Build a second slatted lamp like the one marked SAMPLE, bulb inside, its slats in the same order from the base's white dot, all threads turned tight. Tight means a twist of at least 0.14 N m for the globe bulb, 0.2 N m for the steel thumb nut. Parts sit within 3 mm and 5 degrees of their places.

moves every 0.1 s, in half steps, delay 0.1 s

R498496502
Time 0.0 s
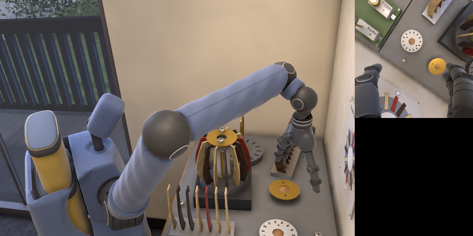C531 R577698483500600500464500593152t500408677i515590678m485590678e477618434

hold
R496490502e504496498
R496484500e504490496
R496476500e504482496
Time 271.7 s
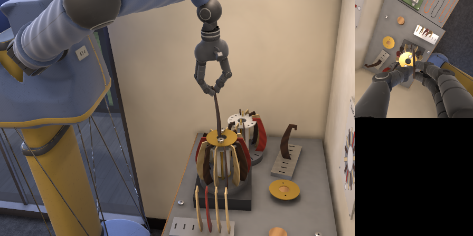C531 R517638531500600502403500478000t500490676i515510678m485511677e447536443

R587496603500468500500e586490599
R587498603500468500500e581494603
R587498603500468500500e577496609
R587496603500468500500e572496613
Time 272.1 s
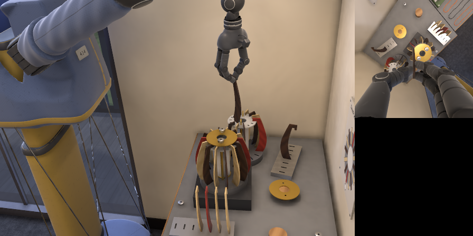C531 R536638552497600501411498455000t500490676i515510678m485511677e467533467

R587498603500468500500e568500620
R585504602499468498500e563504624
R583514598499468498500e556510629
R572540589499472498500e550516622
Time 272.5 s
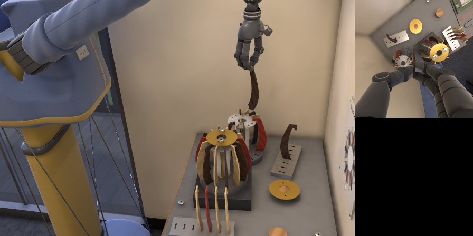C531 R555639574496600500424496435000t500490676i515510678m485511677e481532494

R558574575499478498500e547536604
R537604551499486498500e544562563
R515622524499494496500
R499624509
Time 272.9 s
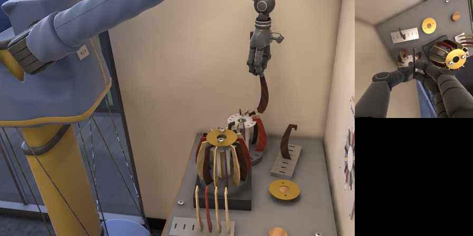C531 R566656588494600498434495425000t500490676i515510678m485511677e491538516

R491616505
R487600507501500497500
R488584508
R489572510
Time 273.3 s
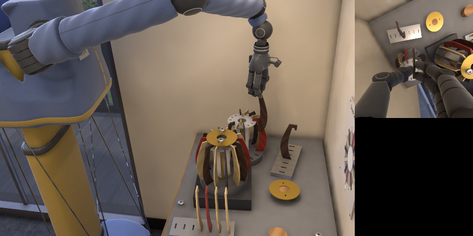C531 R565680590495600498435496424000t500490676i515510678m485511677e497553517

R487570511t500527485i500477489m500478489
R487568511
R487568511
R489560510
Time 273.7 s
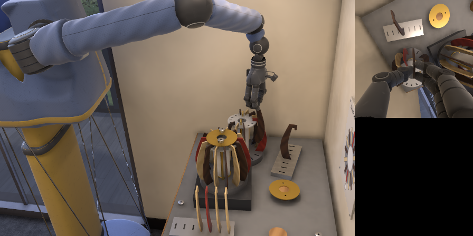C531 R563696592496600498435496424000t500490676i515510678m485510677e500563517

R492550507
R494542506e507526514
R495534504e507524513
R498520505
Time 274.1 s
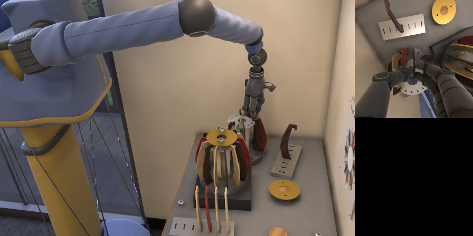C531 R561707593496600498435496424000t500490676i515510678m485510677e501571519

R498508501
hold
hold
hold
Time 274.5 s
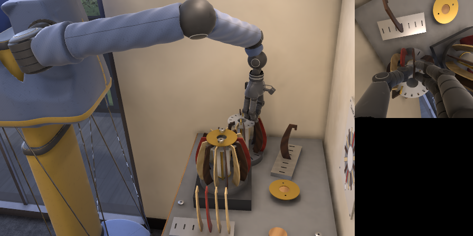C531 R561709593496600499435496424000t500490676i515510678m485510677e502573519

R500498500
R501500497
R502504495
R501506497
R500508500
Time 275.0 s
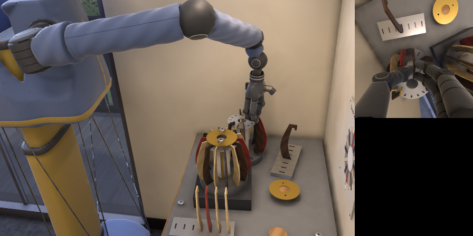C531 R562710592496600499435496424000t500490676i515510678m485510677e502573518

R499508503
R497508503
R498506505
R498504505
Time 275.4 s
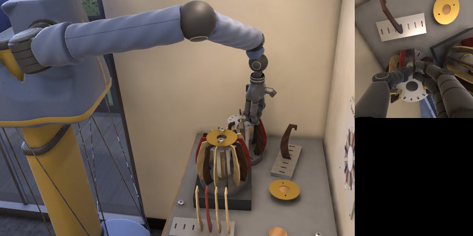C531 R562712592496600498435496424000t500490676i515510678m485510677e502575519

R498502505
R499502503
hold
hold
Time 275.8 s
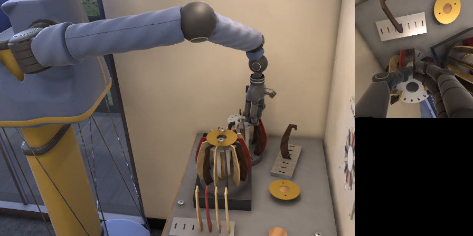C531 R562713592496600498435496424000t500490676i515510678m485510677e502575519

R497498503
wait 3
Rt500518491i500484493m500485493
Rt500504499i500496499m500496499
Rt500499500i500501500m500501500
Rt500498500i500502500m500502500
Rt500497499i500503499m500503499
Rt500497499i500503499m500503499
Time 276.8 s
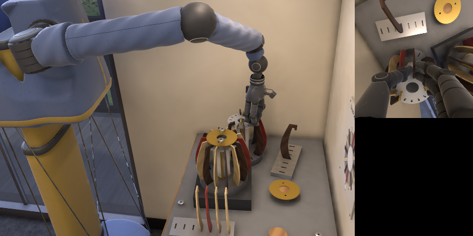C531 R562713592496600498435496424003t500487677i515512678m485512678e502576519

Ri500503500m500503500
Rt500498500
Rt500498501
R499496503
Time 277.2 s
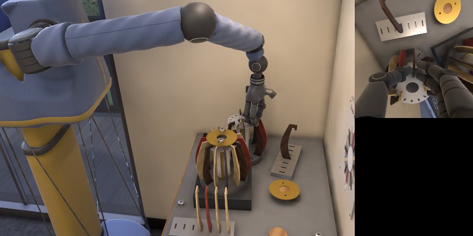C531 R562713592496600499435496424009t500484676i515515678m485515677e502576519

R499492503
R499484503
R497474503t500499500
R496456501i500501500
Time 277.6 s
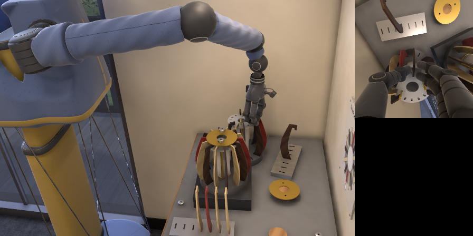C531 R562712592496600499435496424010t500483677i515516678m485516678e502575519

R498434501
R497404499
R487390488500504500500
R466396459500514500500
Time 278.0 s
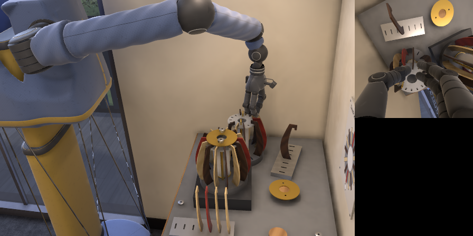C531 R562698592497600499435497424011t500482677i515516678m485516678e500566517

R447418429500522500500e464450411
R432450405502528499500e456466386
R425478395502532499500
R421494390501534502500
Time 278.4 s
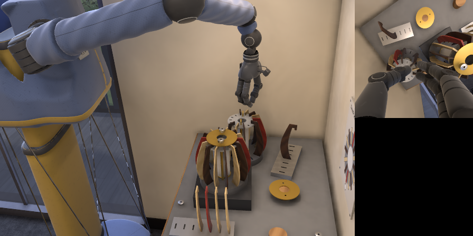C531 R552681578498600500424499435011t500482677i515516678m485516678e492554497

R422500392501534502500
R422502394500532500500
R420500393499532498500e426506382
R420498393500534500500e423508389
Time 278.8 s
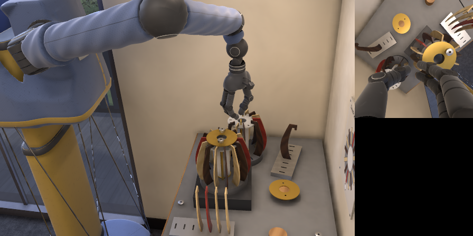C531 R536681554500600501411500455011t500482677i515516678m485516678e479555470

R420498394500534500500e418512393
R420502394500532500500e410514396
R420502394499532498500e403516400
R422498394499532498500e396518403
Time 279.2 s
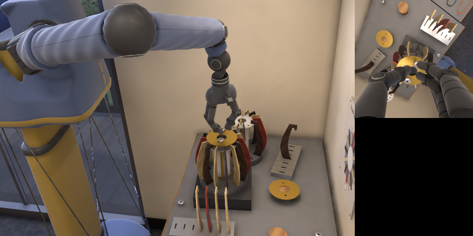C531 R519681531502600502402502478011t500482677i515516678m485516678e460556446

R422500392500534500500e392520411
R422504394498534501500e390524416
R425518401497532499500e393534425
R433546411497528499500e405548436
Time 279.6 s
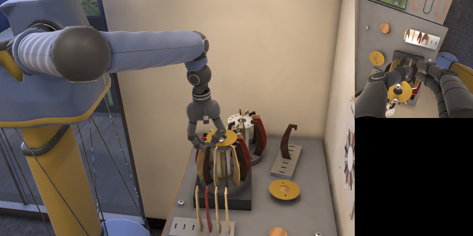C531 R503682507504600502400504503011t500482677i515516678m485516678e436560426

R446574430497522499500e433554456
R472596461498512501500e477558478
R490600491e509554495
R499578503e515540501
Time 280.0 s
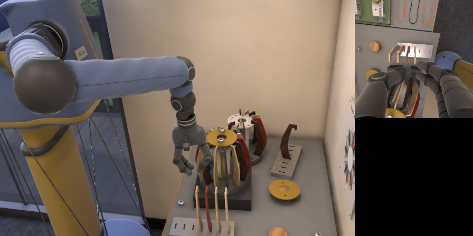C531 R491696492505600500402505519011t500482677i515517678m485516678e423571416

R499548504
R497518503
hold
hold
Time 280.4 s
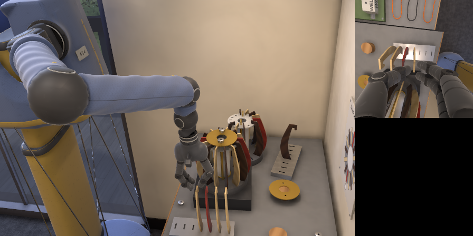C531 R491709492504600500402504519011t500482677i515517678m485516678e426577417

hold
hold
hold
R499496504
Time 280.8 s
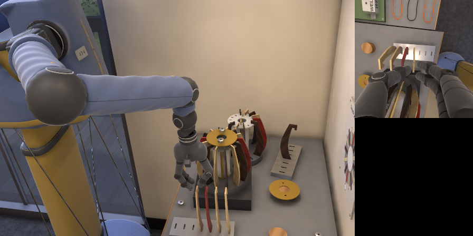C531 R491709492505600500402505519011t500482677i515517678m485516678e425577417

R499496504
hold
hold
R497514503
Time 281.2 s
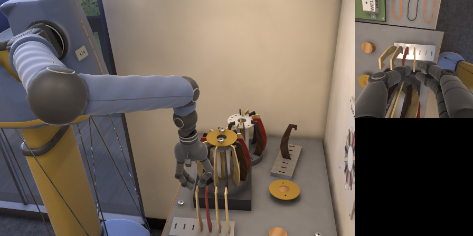C531 R492709492505600500402505519011t500482677i515517678m485516678e426576417

R496532501e498536494
R496536501e492548490
R496530501499502498500e490538491
R497516503
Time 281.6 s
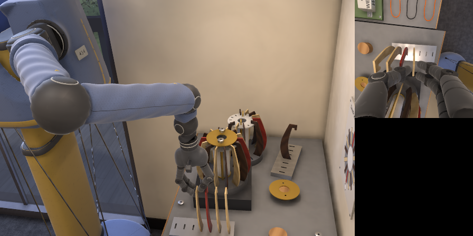C531 R491715492505600500402505519011t500482677i515517678m485516678e426582416

hold
hold
hold
R499498503
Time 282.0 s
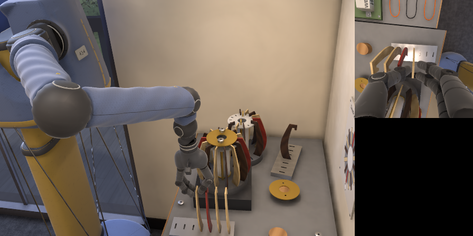C531 R491717492505600500402505520011t500482677i515517678m485516678e426584416

hold
R498498501
R496498501
hold
hold
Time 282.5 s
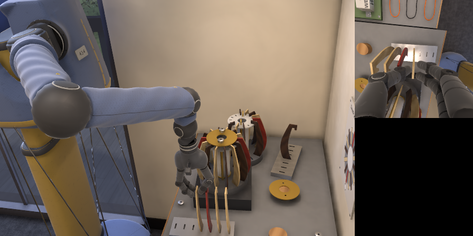C531 R491717492505600500402505520011t500482677i515517678m485516678e426584416

hold
Rt500505500i500495500m500496500
hold
Rt500505500
Rt500505500i500495500m500496500
